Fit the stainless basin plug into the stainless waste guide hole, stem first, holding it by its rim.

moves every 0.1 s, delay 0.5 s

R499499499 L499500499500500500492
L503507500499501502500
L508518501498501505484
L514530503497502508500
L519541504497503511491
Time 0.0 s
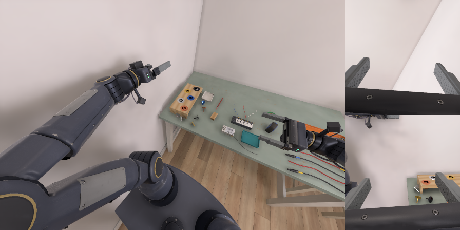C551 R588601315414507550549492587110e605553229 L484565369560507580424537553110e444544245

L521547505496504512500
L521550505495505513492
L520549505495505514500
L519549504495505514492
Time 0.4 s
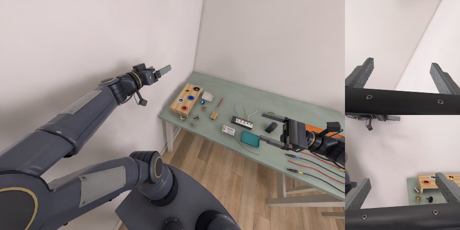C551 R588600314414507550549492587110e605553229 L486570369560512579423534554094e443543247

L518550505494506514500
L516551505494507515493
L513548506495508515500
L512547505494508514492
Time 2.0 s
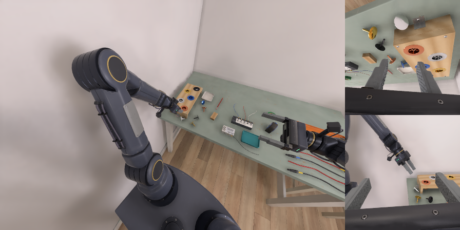C551 R588600314414507550550492587110e605553229 L510649379548579537444496583048e455540314

L499513499496507506500
L500508498497505504500
L500504498
L500502499499501501500
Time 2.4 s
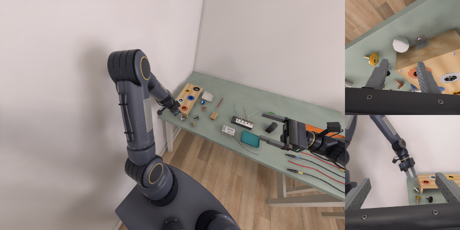C551 R588601314414507550550492587110e604553229 L510662379539590520460497592048e468545325

hold
hold
hold
hold
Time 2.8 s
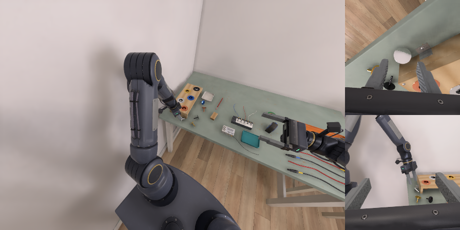C551 R588600314414507550550492587110e604553229 L510668379533594511469500595048e476548329

L499499499
L499498499
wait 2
L500500499
L500505499
L501511500500501500500
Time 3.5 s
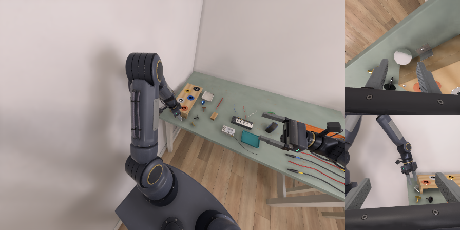C551 R588600314414507550549492587110e604553229 L510668379532594510469500595048e477549330

L502516501
L504517501501502499500
L503515501
L502512500500501500500
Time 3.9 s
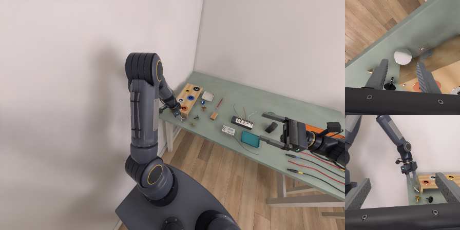C551 R588600314414507550549492587110e604553229 L510668379533594510469500595048e477549330

L502508500
L501505500
hold
L499501499
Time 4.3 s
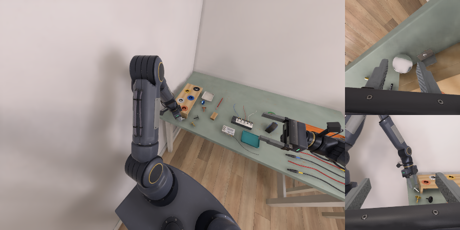C551 R588601314414507550550492587110e604553229 L511675379533594510472500596048e477553335

hold
L500499499500501500460
L500499499500501500460
L500499499500500500460
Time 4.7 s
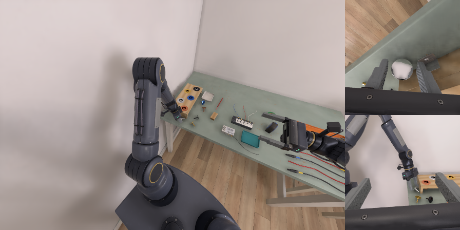C551 R588601314414507550550492587110e604553229 L512679380533594510472500596048e478555338

hold
L499499500501500500462
hold
L499493499500500500500
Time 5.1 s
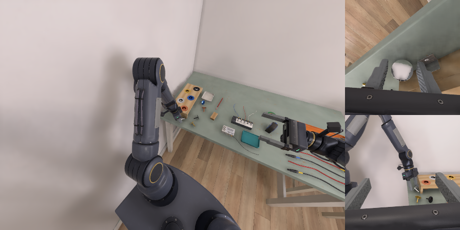C551 R588600314414507550549492587110e604553229 L512679380533594509472500596048e478556338

L499482497499502502500
L498472499499505505500
L498468503498509509500
L498470508497511512500
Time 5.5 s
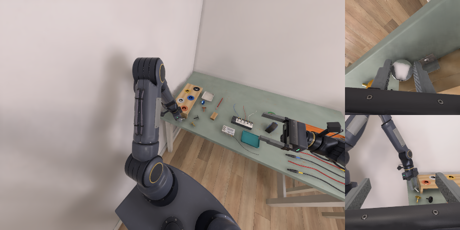C551 R588601314414507550549492587110e604553229 L512679380533594510473500596037e478556338

L499474512498512514500
L499479514499512514500
L499482516499512514500
L500483519500512513500
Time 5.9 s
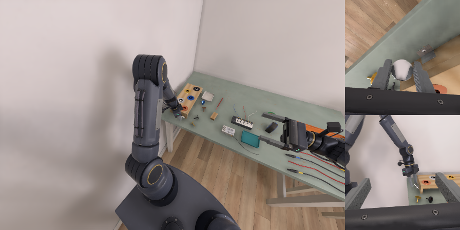C551 R588600314414507550549492587110e604553229 L511670380529596507478499597037e480551333

L500485520500512513500
L501488521501512514500
L501490523502512514500
L501492524503513513500
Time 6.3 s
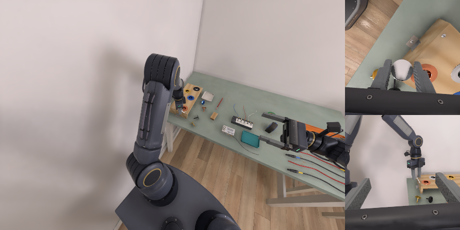C551 R588601314414507550549492587110e604553229 L511661385512599501494499600037e490549328

L501494523503512512500
L501495523504512513500
L501497523504512513500
L502498522505512512500
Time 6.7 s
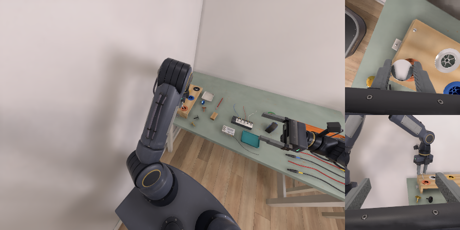C551 R588600314414507550550492587110e604553229 L512654395489599502514500599037e499554329

L501500521506512512500
L501501519506513512500
L501502517506513512500
L502503516508512511500
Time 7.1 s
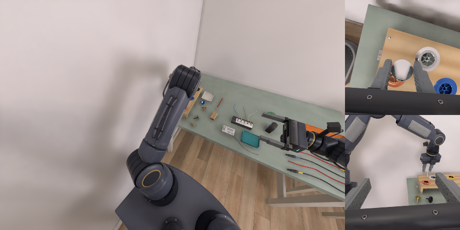C551 R588600314414507550550492587110e604553228 L512652404473596509530500595037e507561331

L501505513508512511500
L501505509508512510500
L500505505507510508500
L500504502505507506500
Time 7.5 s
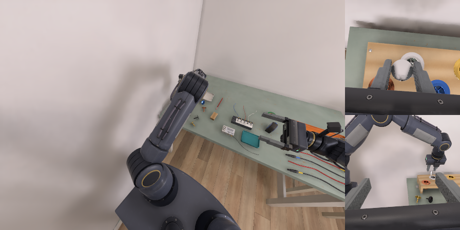C551 R588601314414507550550492587110e604553228 L513652415457587525550500587037e515568332

L500503501504505504500
L499501500502503502500
L499500499501501501500
hold
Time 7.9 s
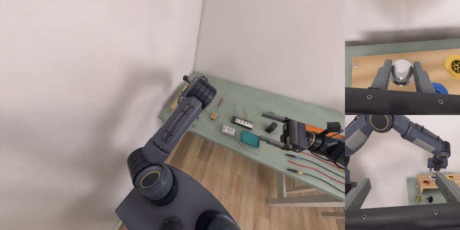C551 R588601314414507550549492587110e604553228 L514654420451576542565499576037e522572329

hold
hold
L499500499
L498502500500500501500
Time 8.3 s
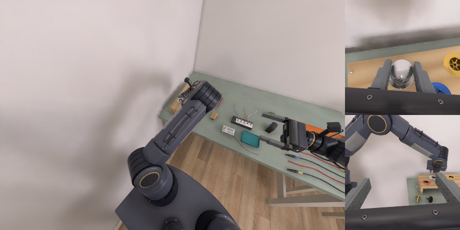C551 R588600314414507550549492587110e604553229 L514656421450571549569500572037e526574326

L498503500
L499504500
L499504499
L499505499
L499505499
L499505500
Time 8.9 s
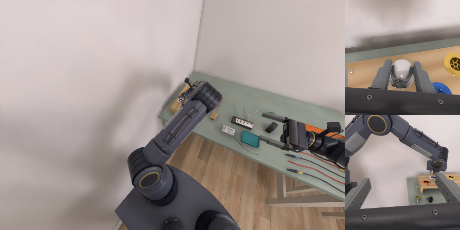C551 R588600314414507550549492587110e604553229 L514656421449571549569500572037e527574326

L499504500
L499504499
L499505499
L499505499
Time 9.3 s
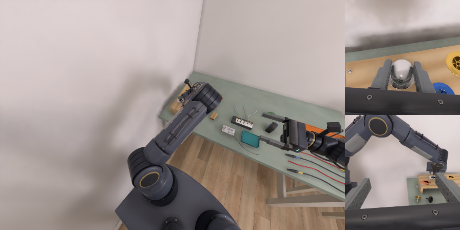C551 R588601314414507550549492587110e604553228 L514658421449570549569500572037e527576327

L499504500
L499504500
L499505499
L499505499
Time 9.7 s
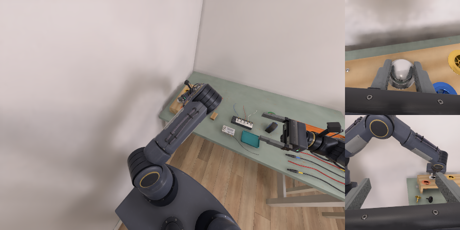C551 R588601314414507550549492587110e604553228 L514661421449570549569500572037e528577327

L499504499
L499502499
L499501499
hold
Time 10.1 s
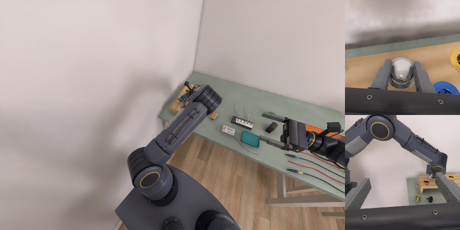C551 R588601314414507550550492587110e604553229 L514663421449570549569500572037e528579328

hold
hold
L499499500500500500512
hold
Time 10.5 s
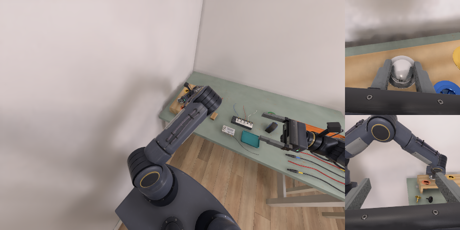C551 R588601314414507550549492587110e604553228 L514665421449570549569500572037e529580328

hold
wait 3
L501495498500500500532
L502487497
L501478494499501498500e490480495
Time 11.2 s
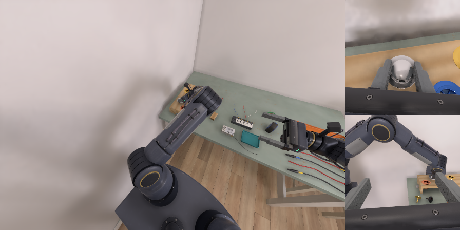C551 R588601314414507550549492587110e604553228 L514665421449570549569500572041e529580328

L499471489498503494500
L497469485497504491500
L495471482496505489500
L495476483496505489500
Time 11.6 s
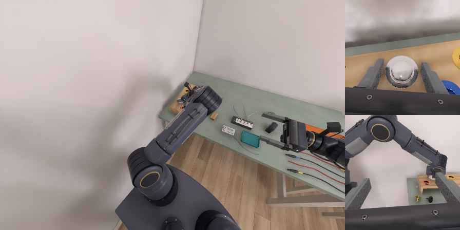C551 R588601314414507550549492587110e604553228 L514664420449570549569500572070e529579328

L495479485497504489500
L496484488497503491500
L496488491498503494500
L497493494499502497500
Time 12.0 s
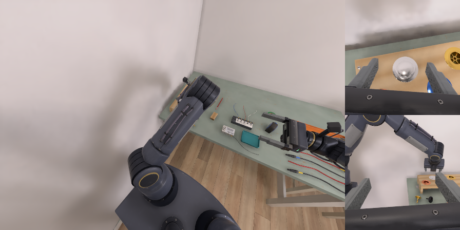C551 R588600314414507550549492587110e604553229 L514652416458577549572496569081e522566324

L499496497
hold
hold
hold
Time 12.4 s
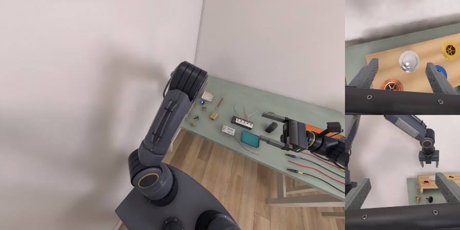C551 R588600314414507550549492587110e604553229 L512644410473584547575488564081e508552320

hold
hold
L498500500
hold
hold
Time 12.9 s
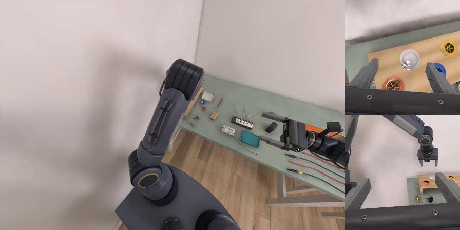C551 R588600314414507550549492587110e604553229 L512642409475585547576487564081e505550319

hold
hold
hold
hold
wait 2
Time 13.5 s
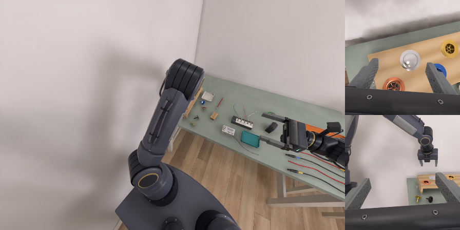C551 R588600314414507550549492587110e604553229 L512643409475585547576487564081e505550319

hold
hold
hold
hold
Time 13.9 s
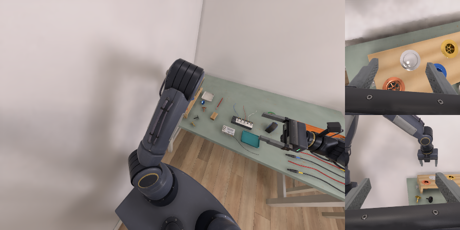C551 R588600314414507550550492587110e604553229 L512643409475585547576487564081e505550319

hold
hold
hold
hold
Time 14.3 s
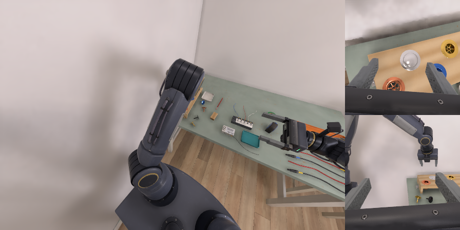C551 R588600314414507550550492587110e604553229 L512643409475585547576487564081e505550319

done
